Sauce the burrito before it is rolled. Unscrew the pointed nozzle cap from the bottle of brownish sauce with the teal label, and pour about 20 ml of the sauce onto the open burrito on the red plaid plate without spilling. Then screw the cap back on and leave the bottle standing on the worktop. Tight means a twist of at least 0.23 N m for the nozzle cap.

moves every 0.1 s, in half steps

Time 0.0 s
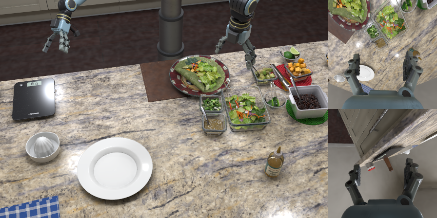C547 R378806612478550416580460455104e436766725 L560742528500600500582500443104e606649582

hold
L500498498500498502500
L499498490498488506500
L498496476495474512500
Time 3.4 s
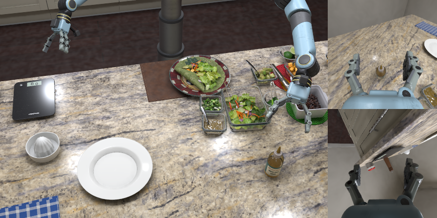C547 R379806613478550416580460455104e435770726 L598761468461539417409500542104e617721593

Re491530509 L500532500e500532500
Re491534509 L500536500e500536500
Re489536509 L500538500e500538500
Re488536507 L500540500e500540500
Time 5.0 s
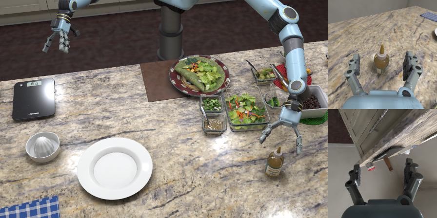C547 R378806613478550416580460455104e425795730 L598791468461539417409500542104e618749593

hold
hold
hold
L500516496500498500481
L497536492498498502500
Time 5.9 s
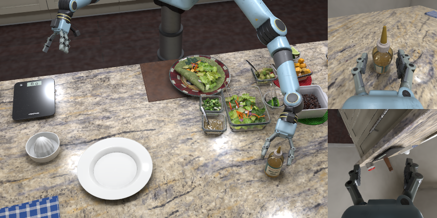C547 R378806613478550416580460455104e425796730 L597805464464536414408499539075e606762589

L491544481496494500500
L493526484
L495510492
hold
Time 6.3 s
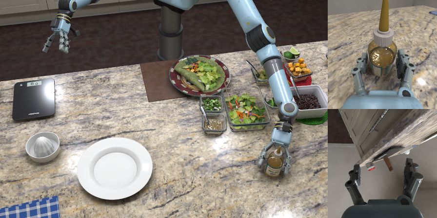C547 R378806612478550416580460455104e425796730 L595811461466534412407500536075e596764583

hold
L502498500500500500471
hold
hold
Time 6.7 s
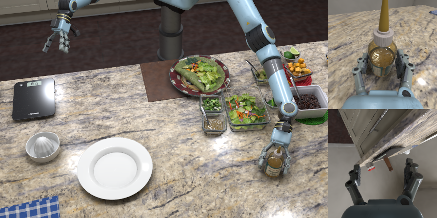C547 R378806613478550416580460455104e425796730 L595811460466534412407500536071e596764583

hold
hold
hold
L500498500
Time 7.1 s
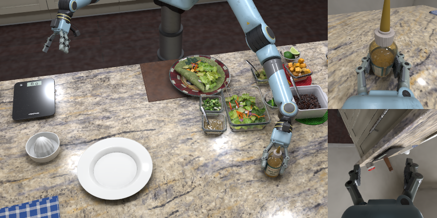C547 R378806613478550416580460455104e425796730 L595811460466534412407500536050e596764583

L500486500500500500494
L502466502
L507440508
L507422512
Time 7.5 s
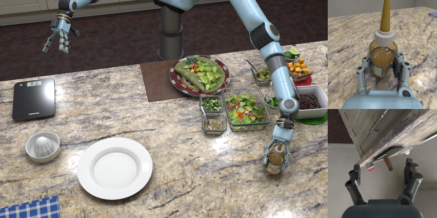C547 R378806612478550416580460455104e425796730 L596805461466534412407500536051e602763587

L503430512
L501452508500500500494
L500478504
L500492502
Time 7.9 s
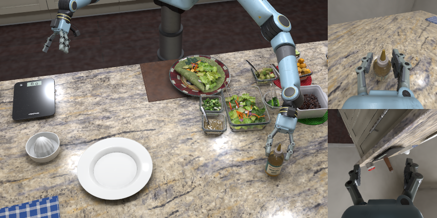C547 R378806613478550416580460455104e425796730 L596794463466535412407500536051e611757591

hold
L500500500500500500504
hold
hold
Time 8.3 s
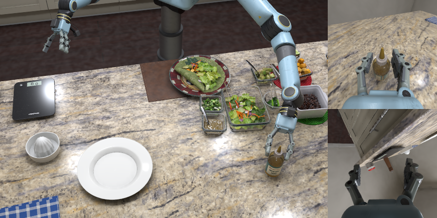C547 R378806613478550416580460455104e425796730 L596794463466534412407500536050e611757591

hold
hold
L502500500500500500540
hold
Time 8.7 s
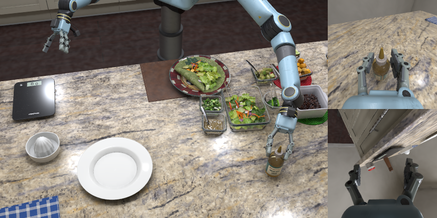C547 R378806613478550416580460455104e425796730 L596794463466534412407500536047e611757591

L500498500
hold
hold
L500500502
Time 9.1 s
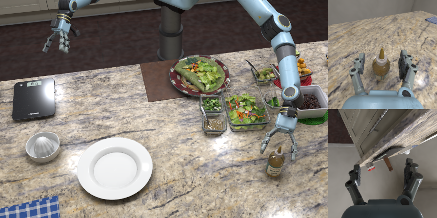C547 R378806613478550416580460455104e425796730 L596794463466534412407500536085e611757591

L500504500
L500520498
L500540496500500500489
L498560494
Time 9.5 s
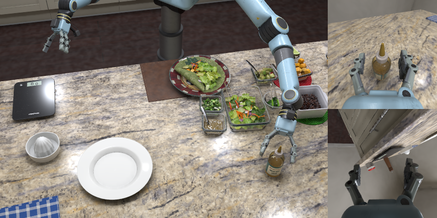C547 R378806613478550416580460455104e425796730 L596797462466534412407500536085e608760590

L497570492
L498558496
L498538500500500500500
L500518502
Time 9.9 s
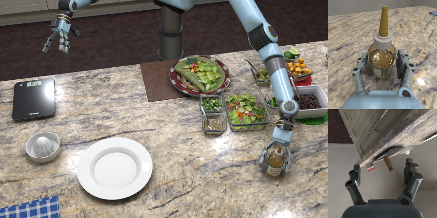C547 R378806612478550416580460455104e425796730 L596810461466534412407500536074e598764585

hold
hold
L500498500500500500471
L500498500
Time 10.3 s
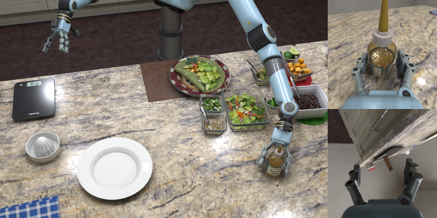C547 R378806613478550416580460455104e425796730 L596811461466534412407500536074e597764584

hold
hold
hold
hold
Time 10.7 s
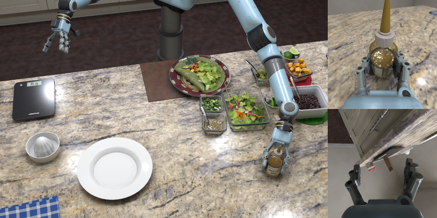C547 R378806613478550416580460455104e425796730 L596811461466534412407500536050e597764584

L500496500
L500484500500500500494
L502466502
L507440508
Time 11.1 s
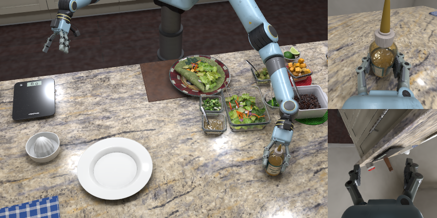C547 R378806612478550416580460455104e425796730 L596808461466534412407500536050e600764586

L507422512
L503430512
L501450508
L500474502
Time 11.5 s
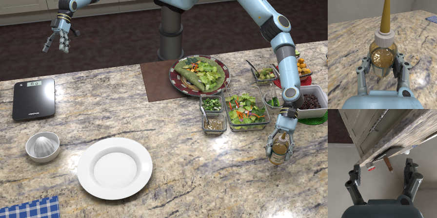C547 R378806613478550416580460455104e425796730 L597794463466534412407500536049e612757591

hold
L500498500
hold
hold
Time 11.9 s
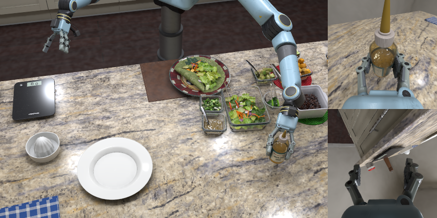C547 R378806612478550416580460455104e425796730 L596793463466534412407500536049e612756591

hold
R486466501498504496460 L472494508500506498500
R472434500497508492460 L443488514500514496500
R458428495497514484460 L417482520498520494500
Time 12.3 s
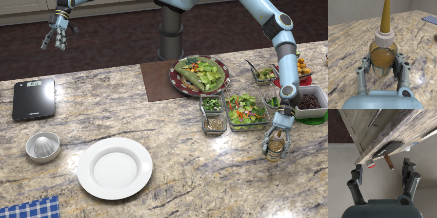C547 R376799612477550416577457453090e419793730 L591792465462535414409501540049e613756592

R449438487496520476460 L399482523497526492500
R447450483496522472469 L391482525497528492500
R451462483496524472500 L390482527497528492500
R455470483496524472500 L390482529495528492500
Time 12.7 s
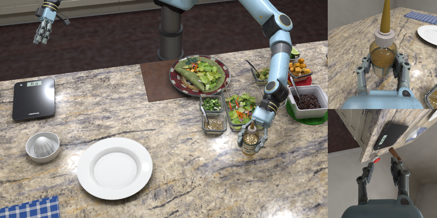C547 R365788609474552419559443444046e409789723 L568789470449536422418507557049e613757592

R459474483496524472500 L392482529495528492500
R463476482494524474500 L392484529498528494500
R465478482494524474500 L392484531498528494500
R467482480496524472500 L392484533497528492500
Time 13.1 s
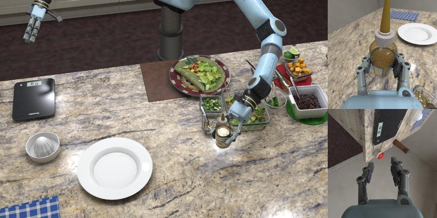C547 R356783605471555422535431437046e405787713 L545786476436537432432513572049e607763591

R471482480496522472500 L394486535497528492500
R472482478494522472500 L394488535497528492500
R476484478494522472500 L394488535495528492500
R480484475496522472500 L394486537495528492500
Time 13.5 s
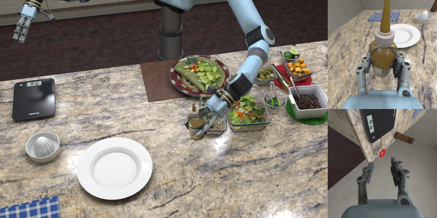C547 R350780600470559425509424436046e402784703 L522783484426540445449520584049e595770588

R482484475496522472500 L394488539498528494500
R486484473496522470500 L396490541498528494500
R490484473496520470500 L396490541497528492500
R494484470496520470500 L396490541497528492500
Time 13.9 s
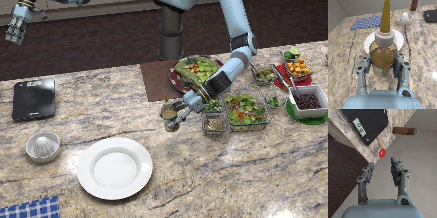C547 R347776594472564428481423439046e401781691 L500781492419543460468524592049e579776585

R496484468496520470500 L399490543497528492500
R502482464498520470500 L399492545497528492500
R508480463498518468500 L399492545497528492500
R510480463498518470500 L399494545497528492500
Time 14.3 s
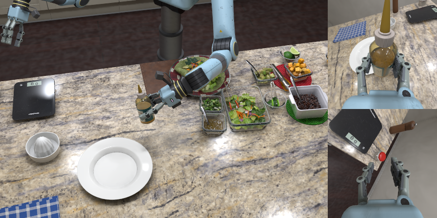C547 R347773586477568431455430445046e401775680 L477780501415548476489527596049e560778582

R514480463500518470500 L399494547497526492500
R519478461500518468500 L401494547496526494500
R525476458502518468500 L403494547495528492500
R533476456504516468500 L403496549497528492500
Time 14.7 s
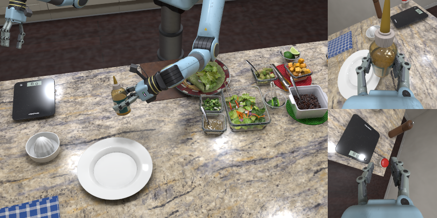C547 R351769577485573434433443452046e402768668 L455779511415552492510530595049e540776582

R537474453504516468500 L403496551497526492500
R543470453506516470500 L403498553497526492500
R551468455508516469500 L405498552497524492500
R559466454508516469500 L405498550498514496500
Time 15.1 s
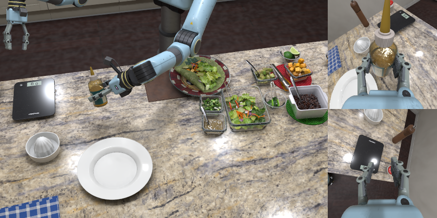C547 R360763567496579439416464459046e405758656 L434779522418557508530531590049e521768583

R567466453510514469500 L405498548
R575462455514514471500 L405498550
R583460456516514473500 L411498550
R590462460518514475500 L427500541
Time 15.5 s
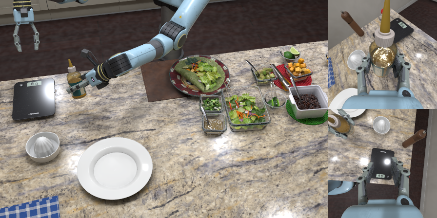C547 R376755556507584447407487467046e411746644 L413780532419558509532531590050e508764589

R594466464518512477500 L448500530
R598472467519512481500 L475498514
R596480472519512485500 L494498504
R579496479513508491500
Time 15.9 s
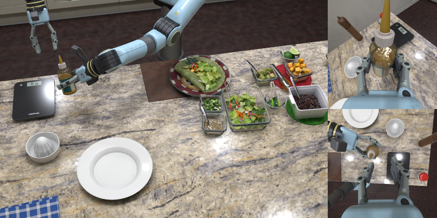C547 R396750549516590459403506476046e420735635 L406780536419558509532531590050e503761591

R555508486508504495500
R526510496
R508502499502500498500
hold
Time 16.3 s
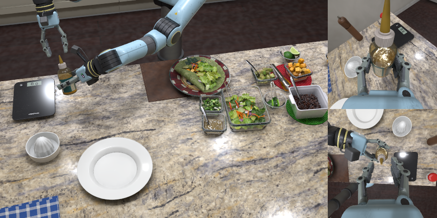C547 R404751547517591462403509478046e424735633 L406780536419558509532531590050e503762591

hold
hold
hold
R500498502
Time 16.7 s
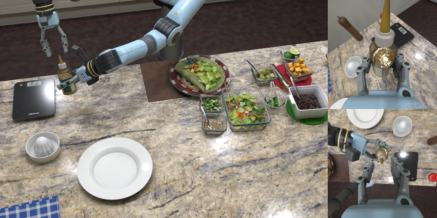C547 R404751547517591462403509478046e424734633 L406780536419558509531531590050e504762591

L502498500
hold
hold
hold
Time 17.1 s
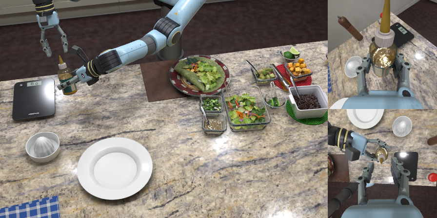C547 R404751547517591462403509478046e424734633 L406780536419558509531531590050e504762591

R506516498
R511536491
R513548487
R513548485
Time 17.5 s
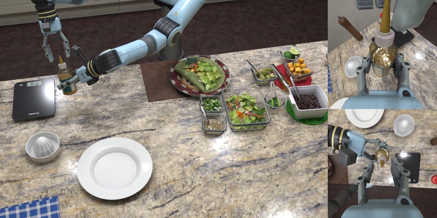C547 R405758545517591462403509478046e425737633 L406780536419558509531531590050e504762591

R511540487
R507528489
R504514494
hold
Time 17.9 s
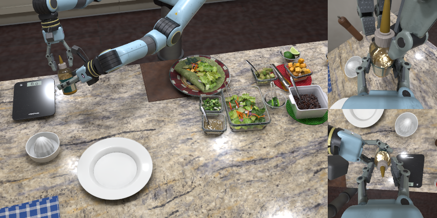C547 R407765543517591462403509478046e427739633 L406780536419558509531531590050e504762591

hold
R500498502500502500460
R502498502500502500460
R502498502500500500460
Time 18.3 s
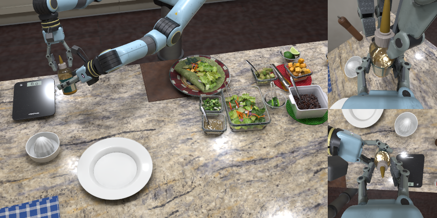C547 R407764543517591462403509479038e427739633 L406780536419558509531531590050e504762591

R500498502500500500462
hold
hold
R500498502500496500500
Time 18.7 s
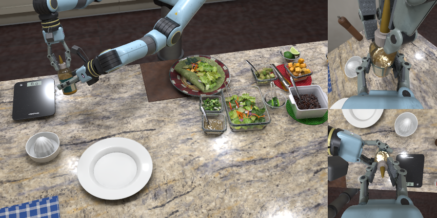C547 R407764543517591462403509479026e427739633 L406780536419558509531531590050e504762591

R502498502498486506500
R502498502495470512500
R502498502491450521500
R500498502488434527500
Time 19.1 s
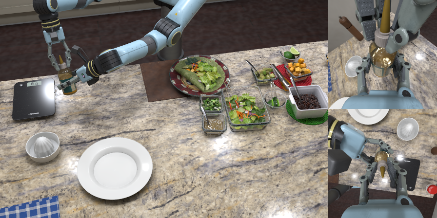C547 R407764543517591462409500459026e427739633 L406780536418557507530531590050e504762592

R500498502486420533500
R500498502485408539500 L502498502500504498500
R500498502483404541500
R500498502483404541500
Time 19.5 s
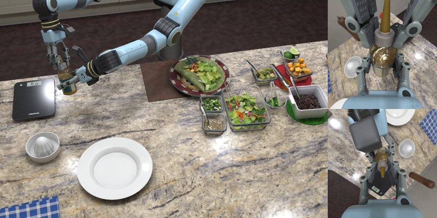C547 R407764543517591462455473415026e427739633 L406780536419558510532531590049e504761591

R500498502483404541500
R500498502483404541500
R500498502483404541500
R500498502483404541500
